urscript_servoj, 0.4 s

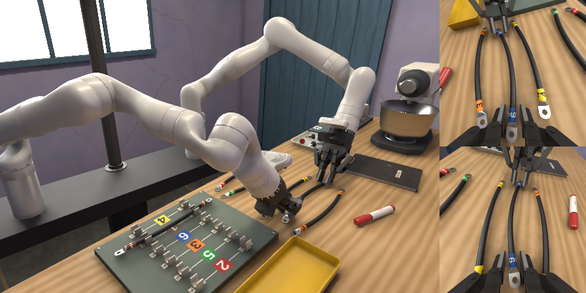R joints 24 71 -6 29 -33 67 91, 694 173 30, -1 64 -77, 96 22 17, 23. L joints -28 55 -13 62 -25 72 124, 665 394 30, 10 -55 -83, -99 5 -15, 23. Camera 1055 -333 469, -71 57 -41, 63 78 0
servoj([0.4209, 1.2336, -0.1059, 0.4979, -0.5817, 1.1622, 1.5847]) # right
rq_move(187) # right
servoj([-0.4886, 0.9538, -0.2229, 1.0815, -0.4277, 1.2598, 2.1720]) # left
rq_move(187) # left

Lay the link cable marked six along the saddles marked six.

servoj([0.4203, 1.2343, -0.1077, 0.5043, -0.5827, 1.1544, 1.5894]) # right
servoj([-0.4886, 0.9570, -0.2231, 1.0822, -0.4275, 1.2550, 2.1735]) # left
